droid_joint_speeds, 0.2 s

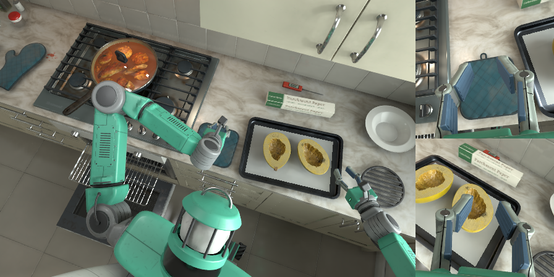R joints 143 57 23 115 55 -6 49, 578 -288 1121, 67 63 -38, 69 -72 1, 32. L joints 113 34 82 130 61 97 109, 488 167 1139, 74 16 -66, 24 -97 3, 32. Torso joints 348. Base. Camera 97 -21 2067, 33 20 -92, 53 -85 0

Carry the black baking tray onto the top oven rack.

[-0.46, 0.20, 0.57, -0.08, 0.09, 0.85, 0.02, 0.72, -0.19, -0.68, -0.15, -0.33, -0.17, 0.15, 0.45, 0.72, 0.000, 0.000, 0.000, 0.00]
